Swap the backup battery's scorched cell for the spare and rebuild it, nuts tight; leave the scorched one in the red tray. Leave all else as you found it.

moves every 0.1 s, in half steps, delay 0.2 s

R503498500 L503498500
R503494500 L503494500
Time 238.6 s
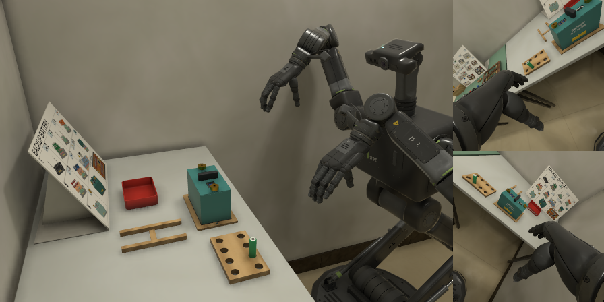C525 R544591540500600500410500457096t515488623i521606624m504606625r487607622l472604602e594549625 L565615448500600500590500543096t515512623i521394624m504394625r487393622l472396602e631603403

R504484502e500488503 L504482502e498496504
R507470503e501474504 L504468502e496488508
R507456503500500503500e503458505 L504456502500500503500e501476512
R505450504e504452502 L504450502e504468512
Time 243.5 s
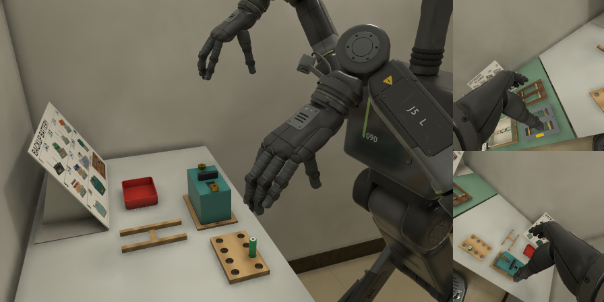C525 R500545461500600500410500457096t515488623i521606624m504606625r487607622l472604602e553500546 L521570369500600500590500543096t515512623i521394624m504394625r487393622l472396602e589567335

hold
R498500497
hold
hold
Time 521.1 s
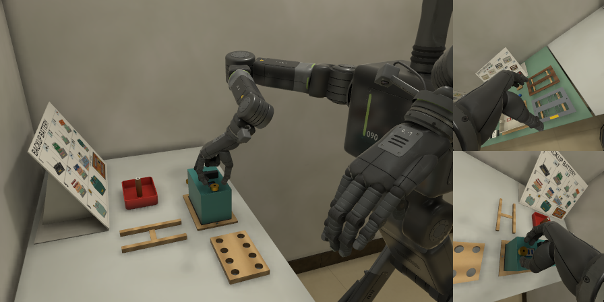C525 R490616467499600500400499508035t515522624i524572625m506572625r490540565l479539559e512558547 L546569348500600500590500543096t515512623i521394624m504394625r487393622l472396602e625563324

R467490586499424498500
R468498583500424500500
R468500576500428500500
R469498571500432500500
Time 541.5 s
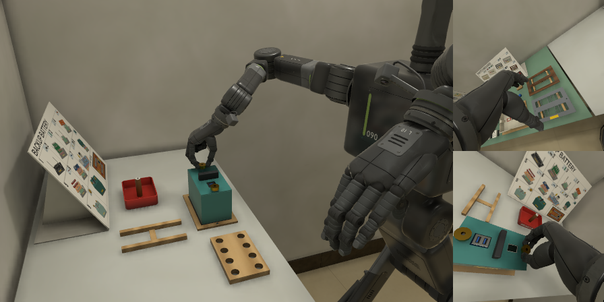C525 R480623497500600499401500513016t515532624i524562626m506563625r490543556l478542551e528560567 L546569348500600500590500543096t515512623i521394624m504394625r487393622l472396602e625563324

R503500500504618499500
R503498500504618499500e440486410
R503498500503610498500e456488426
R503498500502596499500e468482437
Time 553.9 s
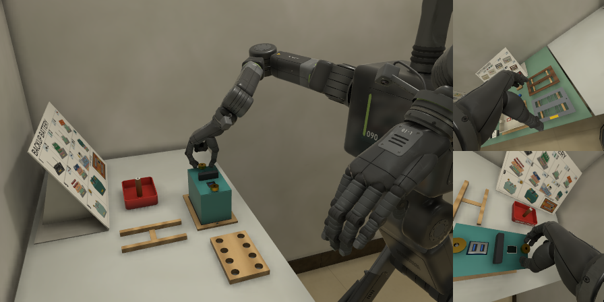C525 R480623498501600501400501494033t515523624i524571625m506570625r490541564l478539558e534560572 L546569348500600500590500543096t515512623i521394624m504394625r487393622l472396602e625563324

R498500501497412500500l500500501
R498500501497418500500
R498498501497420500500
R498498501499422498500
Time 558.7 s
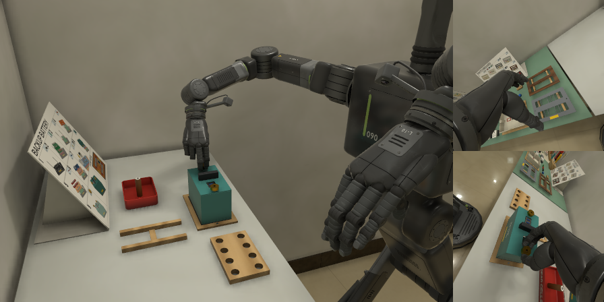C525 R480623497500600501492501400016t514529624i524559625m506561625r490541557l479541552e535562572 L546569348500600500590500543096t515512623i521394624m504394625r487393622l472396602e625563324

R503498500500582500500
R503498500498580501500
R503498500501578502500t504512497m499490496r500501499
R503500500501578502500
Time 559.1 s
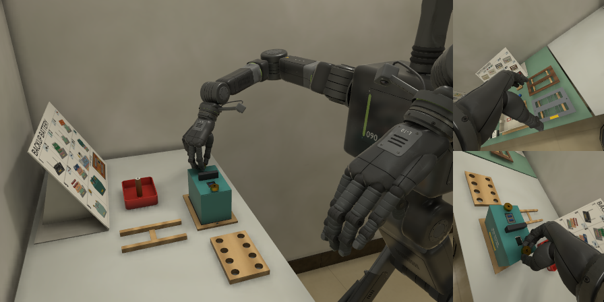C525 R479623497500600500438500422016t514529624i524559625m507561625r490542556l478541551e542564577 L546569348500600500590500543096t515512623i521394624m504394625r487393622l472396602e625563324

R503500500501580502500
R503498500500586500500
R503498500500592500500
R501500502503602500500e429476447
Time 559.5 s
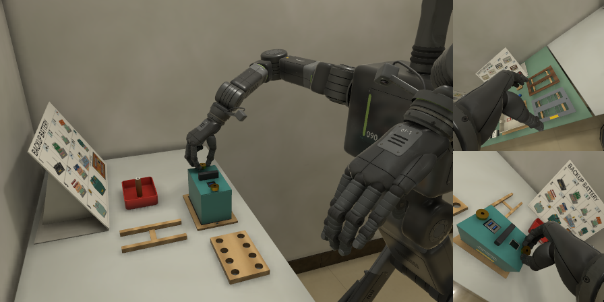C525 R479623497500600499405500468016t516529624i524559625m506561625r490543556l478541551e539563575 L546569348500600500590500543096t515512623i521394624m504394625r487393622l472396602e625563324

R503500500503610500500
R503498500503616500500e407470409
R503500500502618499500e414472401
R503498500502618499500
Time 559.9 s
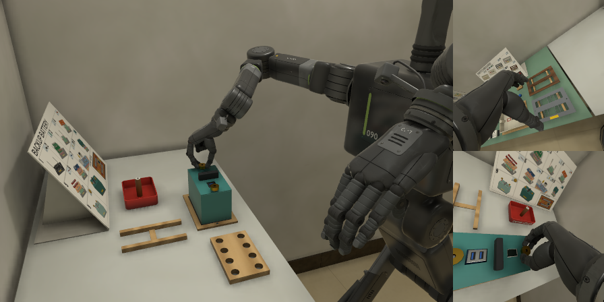C525 R479623498500600499409500541016t517529624i524559625m506560625r490543556l478541551e523559562 L546569348500600500590500543096t515512623i521394624m504394625r487393622l472396602e625563324

R506498501502618499500t500512497e440490410
R506498501503612498500
R504498499503600498500e466484438
R504498499502580499500e478472452
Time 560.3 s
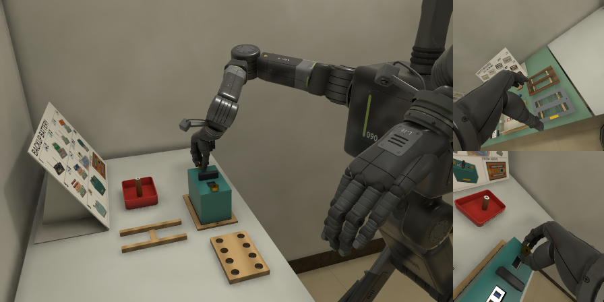C525 R479623498499600499467501594016t516528624i524559625m506560625r490543556l478541551e512556546 L546569348500600500590500543096t515512623i521394624m504394625r487393622l472396602e624563324

R504496499502558499500e486470463
R504496499502536499500
R504498499500516500500
hold
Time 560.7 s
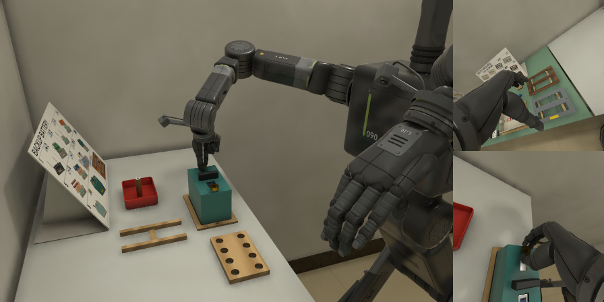C525 R479623498500600500512500599016t516528624i524559625m506560625r490543556l478541551e508552538 L546569348500600500590500543096t515512623i521394624m504394625r487393622l472396602e625563324

hold
Rt500510497i498495498m500494497
R502498499500496500500t500503499i499498499m500498499
R502498499500488500500t500499500i500501500m500501500
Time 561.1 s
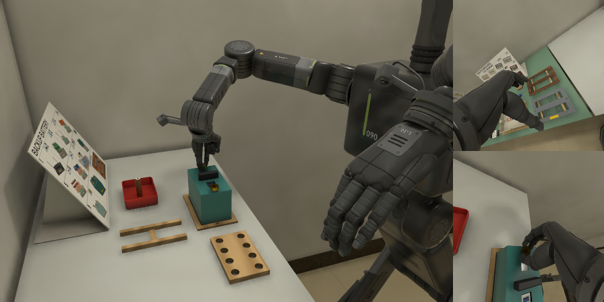C525 R479623498499600500514500599016t516528624i524559625m506560625r490543556l478541551e508552538 L546569348500600500590500543096t515512623i521394624m504394625r487393622l472396602e625563324

R503496498500478500500t500499500m500501500
R503496498500460500500t500498500i500501500m500501500e507488510
R502496499500440500500t500497500i500502500m500502500
R500496500500416500500t499494500i500507500m500507500r500499501l500499501
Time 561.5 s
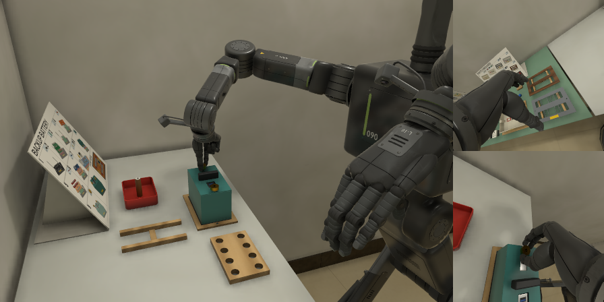C525 R479623498500600500498500600020t517527624i524562625m506562625r490543556l478541551e509551539 L546569348500600500590500543096t515512623i521394624m504394625r487393622l472396602e625563324

R501496502500398500500t499496500i500509499m500509499r500497503l501498503
R504498502500388500500t499499500i499507500m500506500r500498506l501498505e544500570
R506498501500384500500i499503500e558518586
R503498500500384500500r500500503
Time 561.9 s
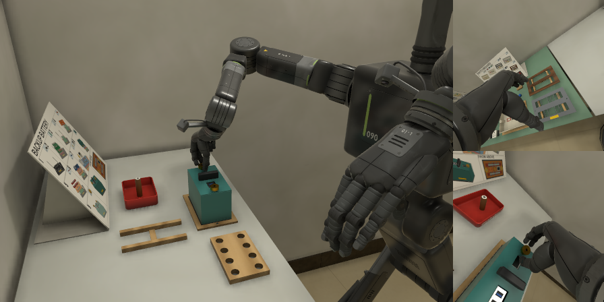C525 R479623497500600500436500577033t516522624i524570625m506571625r490540559l479539554e515550550 L546569348500600500590500543096t515512623i521394624m504394625r487393622l472396602e625563324

R503498500500386500500i500499500r500500502l500500502
R501496502500390503500r500500502
R502498503498394501500r500500502l500500502
R500498503498402501500r500500502
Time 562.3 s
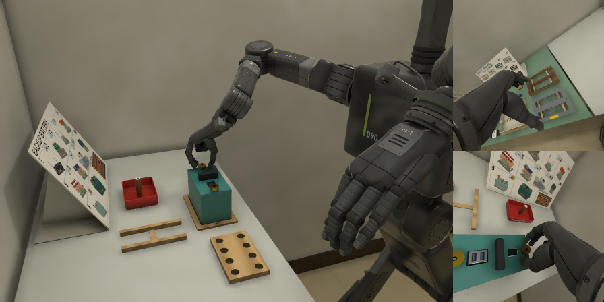C525 R480623497501600501400501507033t515523624i524570625m506571625r490540563l478539557e530558569 L546569348500600500590500543096t515512623i521394624m504394625r487393622l472396602e625563324

R498498501498410501500r500500502l500500502
R498500501497414500500r500500502
R498498501499418498500
R498498501499420498500l501500500
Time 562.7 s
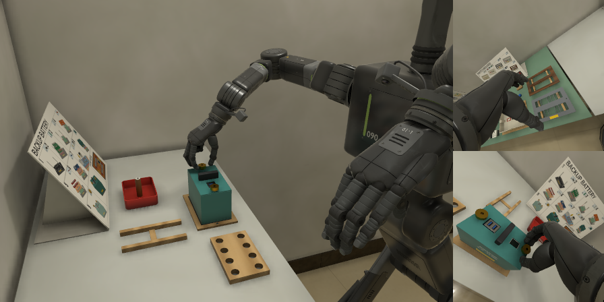C525 R480623498500600501417501444033t515523624i524570625m506571625r490540566l478539559e542564577 L546569348500600500590500543096t515512623i521394624m504394625r487393622l472396602e625563324

R500498500498422501500
R500500500498418501500
R499498498500418500500
R499496498500412500500
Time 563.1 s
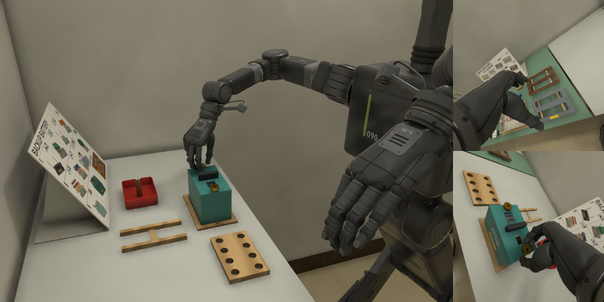C525 R480623498500600501460500408033t515523624i524570625m506571625r490540566l479539560e540563576 L546569348500600500590500543096t515512623i521394624m504394625r487393622l472396602e625563324

R499498498500398500500
R500498497500388500500
R500498497499384498500
R502500499499384498500
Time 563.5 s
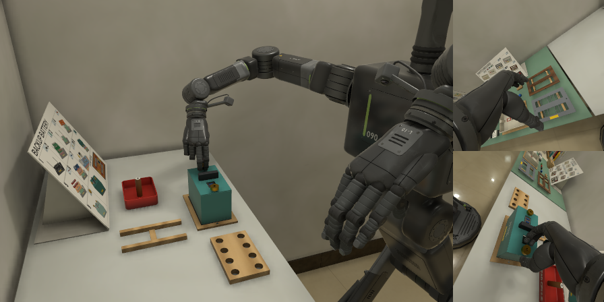C525 R480623498499600501528501404033t515523624i524570625m506571625r490540566l479539559e528560567 L546569348500600500590500543096t515512623i521394624m504394625r487393622l472396602e625563324

R502500499502384499500e428492414
R502500499503394500500
R502500499503410500500e456492433
R503500500502434499500
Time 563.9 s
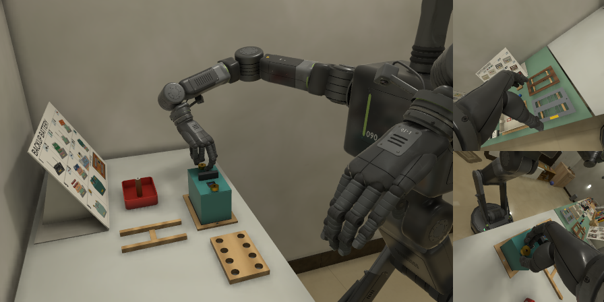C525 R479623497500600499588500453033t515523624i524570625m506571625r490540566l479539559e515558551 L546569348500600500590500543096t515512623i521394624m504394625r487393622l472396602e625563324

R502498503503466500500
hold
hold
hold
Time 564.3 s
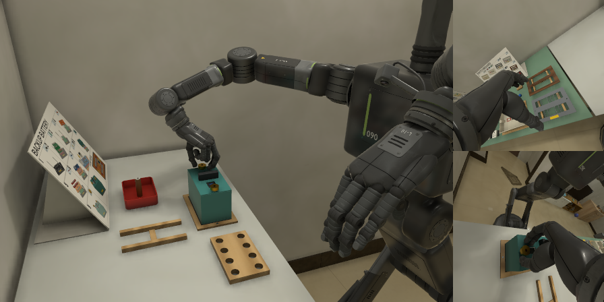C525 R480623497500600500598500481033t515523624i524570625m506571625r490540566l479539559e511558545 L546569348500600500590500543096t515512623i521394624m504394625r487393622l472396602e625563324

hold
R502498499
hold
hold
Rt500501500i500499500m500498500
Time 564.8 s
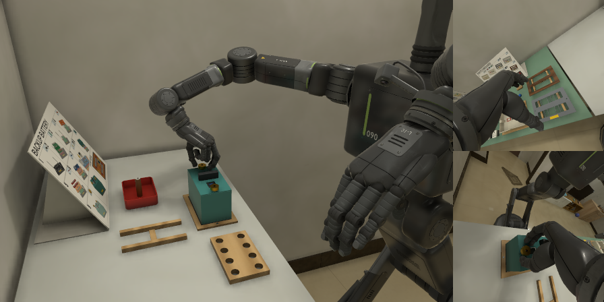C525 R480623498500600501598500481033t515523624i524570625m506571625r490540566l479539559e511558545 L546569348500600500590500543096t515512623i521394624m504394625r487393622l472396602e625563324

Rt500504500i500496500m500495500
hold
Rt499504500i500496500m500495500
Rt499503500i500496500m500495500
Rt500503500i500496500m500495500
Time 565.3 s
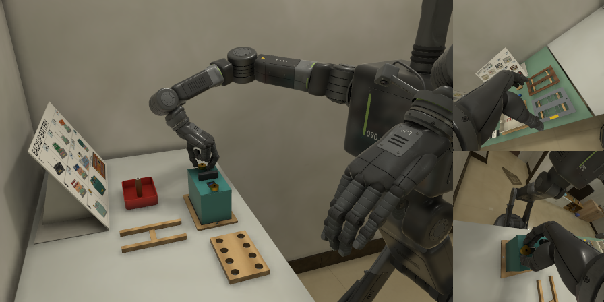C525 R480623498500600501598500481024t515527624i524566625m506566625r490540566l479539559e511558545 L546569348500600500590500543096t515512623i521394624m504394625r487393622l472396602e625563324

Rt500499500i500496500m500495500
Rt500498500i500496500m500498500
Rt500501500i500500501m500499500
Rt500507498i499498499m500497498r500500499
Rt501512497i499496498m500495497r500500497l500500497
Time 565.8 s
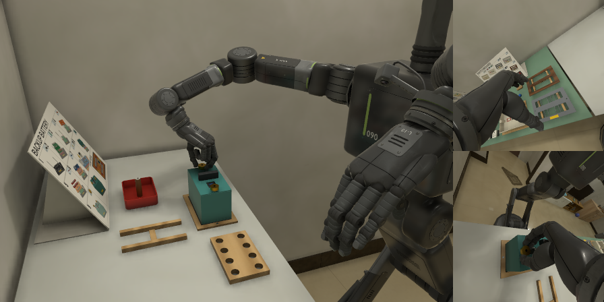C525 R480623497500600501598500481020t515527624i524562626m506561626r490540566l479539559e511558545 L546569348500600500590500543096t515512623i521394624m504394625r487393622l472396602e625563324

Rt501512497l501500497
R503498500500502500500t501510498m500495498r500500497
R503498500498514501500i499495499r500500497l501501497
R503498500497532500500
R503498500497558500500r500500497l500500498e524500537
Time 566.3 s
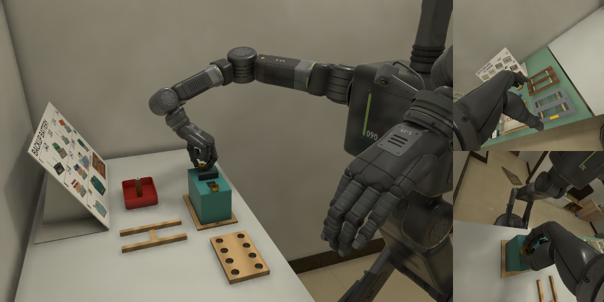C525 R479623497500600501598500479018t515529624i524562625m506561625r490540563l479539557e511558546 L546569348500600500590500543096t515512623i521394624m504394625r487393622l472396602e625563324

R503498500500578500500r500501497l500500498
R504498502500598500500
R504498502500610500500t502512497m500494498r500501498l500501498
R504498502500616500500t502514496i499495498r500501498
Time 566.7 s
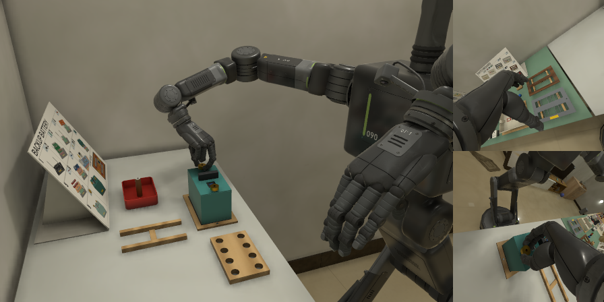C525 R480623497500600500580500439018t514529624i523561625m506561625r490540559l479540553e518559556 L546569348500600500590500543096t515512623i521394624m504394625r487393622l472396602e625563324

R504498502498616501500t503515496i499494498m499492497
R506498501498608501500r499501499l500501499
R506498501498598501500r499501499
R504500499500590500500
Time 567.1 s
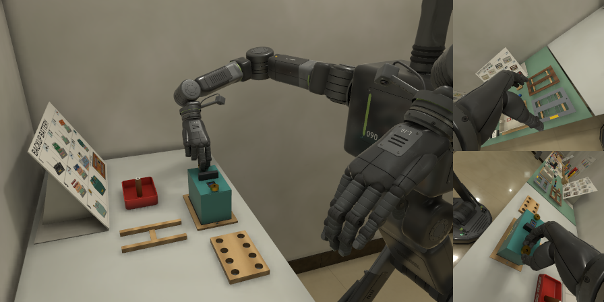C525 R480623497500600500511500401017t513530624i523561625m506561625r490541557l479541552e533562571 L546569348500600500590500543096t515512623i521394624m504394625r487393622l472396602e625563324

R504500499500586500500
R504498499500580500500
R504498499501578502500
R504500499501578502500
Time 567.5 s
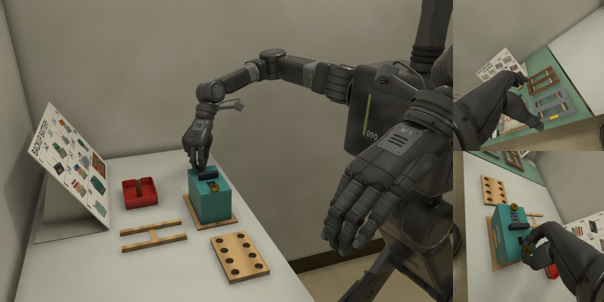C525 R480623497500600500450500413016t514530624i523562625m505562625r490542556l478541551e541564577 L546569348500600500590500543096t515512623i521394624m504394625r487393622l472396602e625563324

R504500499501578502500
R504500499502580499500
R504498499502588499500e456486472 Le499500498
R503500498503596500500
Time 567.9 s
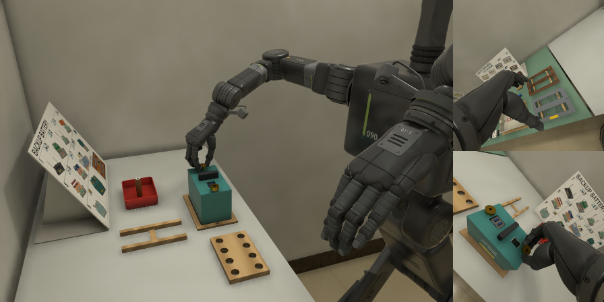C525 R480623497500600499412500452016t514531624i523562625m505562625r490542556l478541551e540564576 L546569348500600500590500543096t515512623i521394624m504394625r487393622l472396602e625563324

R503500498503606500500t504512496i499492497m500490496r500501499
R503500498502614499500e408480420 Le499500498
R503498498502616499500
R503498498503618500500t501511497e417474402
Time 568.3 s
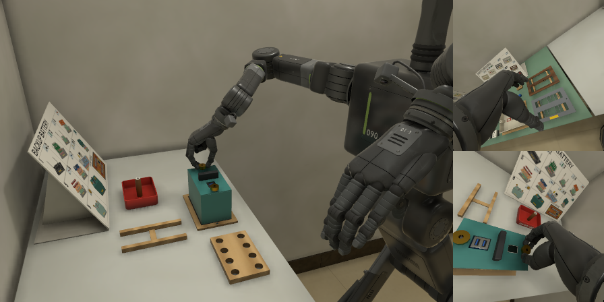C525 R480623497500600499402500520016t516531624i524563625m505562625r490543556l478541551e526560565 L546569348500600500590500543096t515512623i521394624m504394625r487393622l472396602e625563324

R503498498504620499500
R503498498503616498500
R503498498503606498500e458486427
R503498498502590499500e473470443
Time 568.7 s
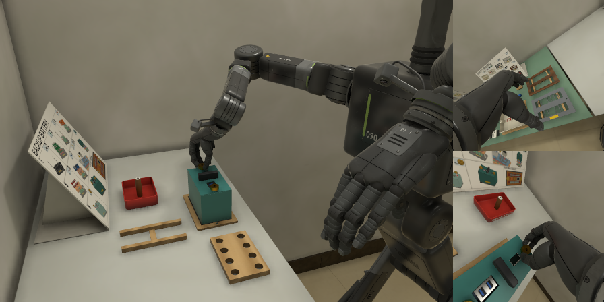C525 R479623497499600499449501586016t516531624i524562625m505561625r490543556l478541551e512558548 L546569348500600500590500543096t515512623i521394624m504394625r487393622l472396602e625563324

R502496499502570499500e482470457
R502496499502550499500
R502496499502528499500
Rt499510497i499493498m501493497
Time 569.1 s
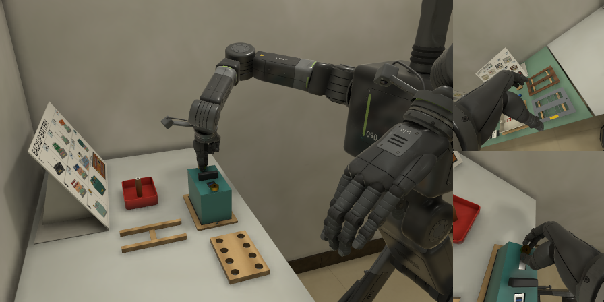C525 R479623497500600500505500600016t516531624i524562625m505561625r490543556l478541551e508553539 L546569348500600500590500543096t515512623i521394624m504394625r487393622l472396602e625563324

R504498499500502500500t499512497
Ri498492498m500492497
R502498499
Rt499507498i499495499m500496498
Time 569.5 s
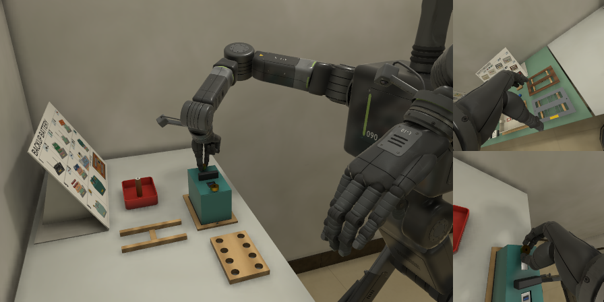C525 R480623497500600500514500599016t516530624i524562625m507561625r490543556l478541551e508554538 L546569348500600500590500543096t515512623i521394624m504394625r487393622l472396602e625563324

R502498499500498500500t500501500i501499500m500499500
R502498499500494500500t500499500i501501500m500501500
R503498500500486500500t500498500i500502500m500501500
R503498500500472500500t500498499i500502499m500502499e505490507
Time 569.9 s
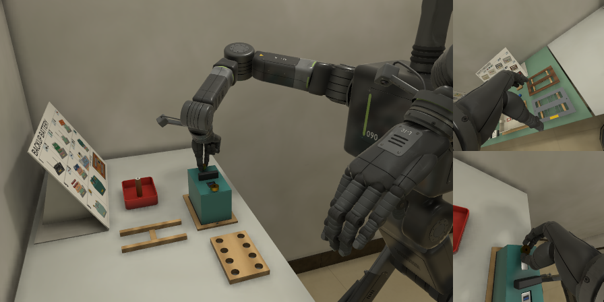C525 R479623497500600500513500599018t516530624i525563626m506562626r490543556l478541551e508554538 L546569348500600500590500543096t515512623i521394624m504394625r487393622l472396602e625563324

R503496500500452500500t500497500i500502500m500502500
R501494502500430500500t500495500i499506500m501508500r500499502l500499502
R501496502500408500500t499496501i499505500m501508500r500498506l500498505
R501498502498394501500i499503500m500506500r500499505l500499504e537496564
